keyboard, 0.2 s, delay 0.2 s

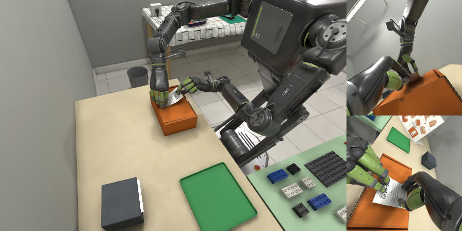R -38 537 614, 0 100 5, 10 5 -99, 30, tips 14 24 124, 21 70 126, 4 69 125, -13 70 122, -28 73 109. L 32 524 641, -84 46 -29, 42 88 20, 0, tips 15 -41 123, 24 -51 126, 6 -52 125, -10 -42 56, -22 -41 51. Base. Camera 1415, 0 73 69, 100 -1 0

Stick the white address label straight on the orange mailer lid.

R> f6
